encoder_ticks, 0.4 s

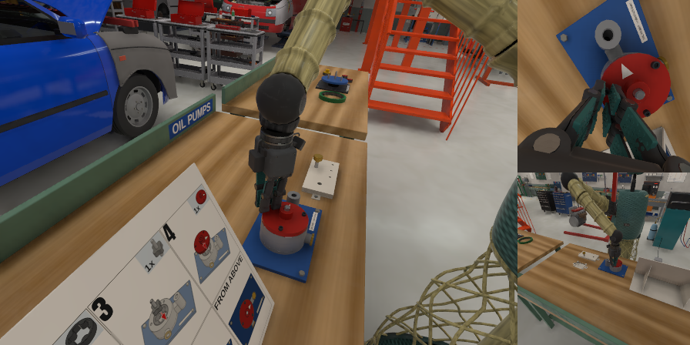R joints 122 24 45 114 -71 -53 -142, 650 -55 91, 0 0 -100, -55 84 0, 9. Torso joints 673. Base. Camera 633 423 477, 8 -83 -55, -99 -14 8
3435,2326,2558,3347,1238,1449,437,9,673,0,0,2048

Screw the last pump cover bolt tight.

3483,2290,2486,3348,1303,1514,956,6,673,0,0,2048
